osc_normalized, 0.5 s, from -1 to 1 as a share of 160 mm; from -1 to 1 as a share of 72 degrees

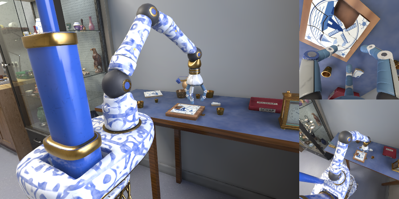R 512 -152 61, 0 1 -100, 100 4 0, 66, tips 0 -41 146, 35 20 147, -35 21 147. Base. Camera -442 -474 399, 79 52 -31, 53 -85 -8

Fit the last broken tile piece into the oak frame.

[0.555, -0.460, -0.014, 0.002, 0.001, 0.055, 0.07, 0.000, 0.000, 0.000, 0.000, 0.000, 0.000, 0.000, 0.000, 0.000, 0.000, 0.000, 0.000]
